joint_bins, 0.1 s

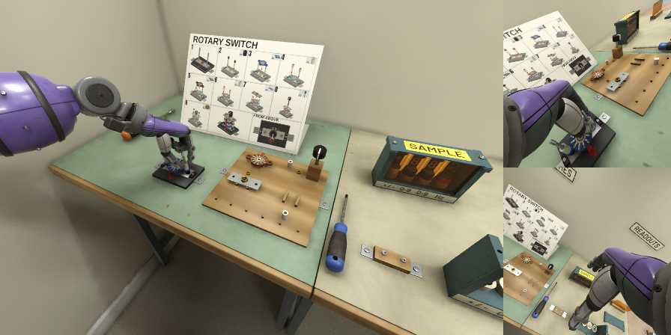R joints 158 28 -65 99 -86 115 -108, 415 -64 425, 0 0 -100, 100 0 0, 96, tips 15 -12 123, 21 106 124, 4 106 125, -13 107 122. L joints 84 87 -60 102 109 -48 -16, 480 361 44, -5 -20 -98, -90 43 -4, 3, tips 15 -33 124, 16 -58 126, 7 -44 67, -10 -42 60. Torso joints 367. Base. Head 25 42. Camera 181 35 395, 67 31 -67, 42 -91 0

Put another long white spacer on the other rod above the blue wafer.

128 128 128 128 128 128 128 255 128 128 128 128 128 128 128 128 128 128 128 128 128 128 128 128 128 128 128 15 128 129 128 128 126 128 128 128 128 128 128 128 128 128 128 128 128 128
